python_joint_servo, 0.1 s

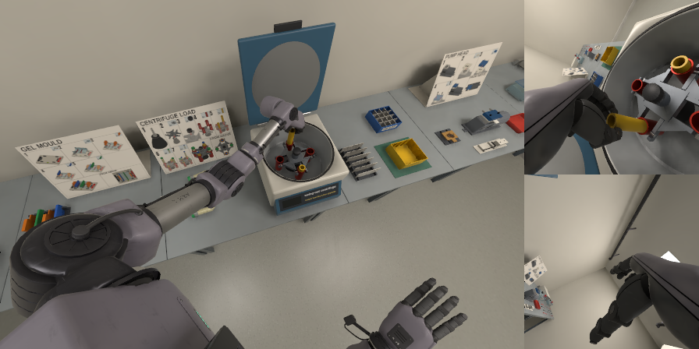R joints -34 17 140 92 20 -115, 414 -302 393, 87 -42 -24, 41 38 83, 96, tips 15 -12 123, 26 105 124, 5 106 125, -16 106 122, -40 102 103. L joints 43 8 56 25 -63 -59, 708 316 240, 22 22 -95, -71 71 0, 22, tips 15 -27 124, 22 -65 126, 5 -63 125, -12 -43 56, -28 -40 51. Torso joints 618. Base. Camera 205 42 930, 32 29 -90, 68 -73 0
right.servo_j([-0.600, 0.301, 2.451, 1.598, 0.349, -1.999])
right.gripper.move(0.096)
right.move_thumb(0.015, -0.012, 0.123)
right.move_index(0.026, 0.105, 0.124)
right.move_middle(0.005, 0.106, 0.125)
right.move_ring(-0.016, 0.106, 0.122)
right.move_little(-0.040, 0.102, 0.103)
left.servo_j([0.750, 0.139, 0.976, 0.442, -1.106, -1.026])
left.gripper.move(0.022)
left.move_thumb(0.015, -0.027, 0.124)
left.move_index(0.022, -0.065, 0.126)
left.move_middle(0.005, -0.063, 0.125)
left.move_ring(-0.012, -0.043, 0.056)
left.move_little(-0.028, -0.040, 0.051)
torso.move(0.618)
base.move(0.000, 0.000, 0.000)

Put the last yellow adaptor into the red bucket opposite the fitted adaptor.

left.servo_j([0.750, 0.138, 0.958, 0.444, -1.089, -1.034])
left.gripper.move(0.007)
left.move_thumb(0.016, -0.041, 0.120)
left.move_index(0.021, -0.055, 0.123)
left.move_middle(0.005, -0.058, 0.123)
left.move_little(-0.027, -0.039, 0.051)
